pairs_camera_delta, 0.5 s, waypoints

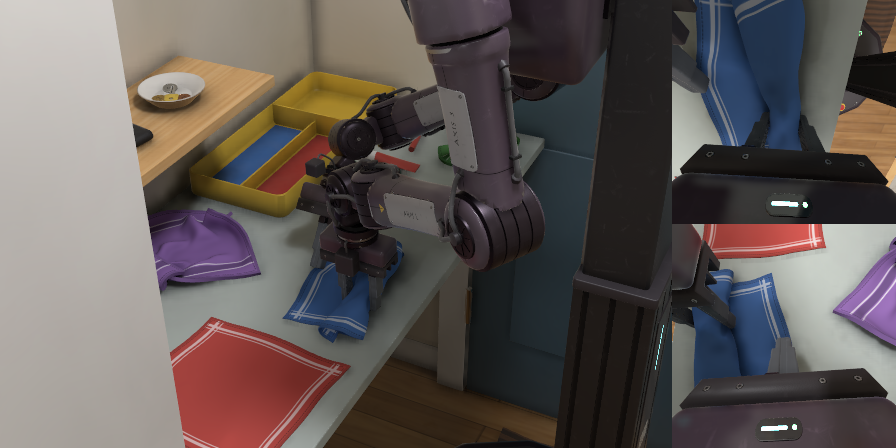R -28 61 1669, -26 96 0, -87 -24 43, 0. L 40 115 1590, 6 81 59, 86 26 -44, 40. Base. Camera 995, -3 -83 -55

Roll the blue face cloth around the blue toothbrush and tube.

R: position x=+5 y=-16 z=+1 rotation rx=+0.3 ry=+0.4 rz=-0.1 grip=+1 | L: position x=+0 y=-1 z=+0 rotation rx=+0.0 ry=+0.1 rz=-0.1 grip=+12 | base forward=+0 left=+0 turn_left=+0.0
